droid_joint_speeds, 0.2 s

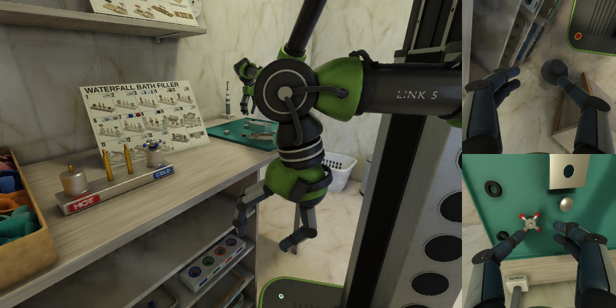R joints 54 24 77 -32 -85 -118, 368 -699 84, 3 7 -100, 47 88 8, 45, tips 0 -32 145, 12 30 146, -12 30 146. L joints 0 -44 136 0 -110 -1, 209 219 53, 38 0 -93, -93 0 -38, 60, tips 0 39 145, 12 -38 146, -12 -38 146. Torso joints 688. Base. Camera 193 521 314, 21 -91 -36, -98 -22 -2

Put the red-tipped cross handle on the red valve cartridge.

[0.00, 0.02, -0.15, -0.01, 0.11, 0.07, 0.65, 0.000, 0.000, 0.000, 0.000, 0.000, 0.000, 0.000, 0.000, 0.000, 0.01, 0.00, 0.00, 0.00, 0.00, -0.01, 0.52, 0.000, 0.000, 0.000, 0.000, 0.000, 0.000, 0.000, 0.000, 0.000, 0.000, 0.000, 0.000, 0.00]
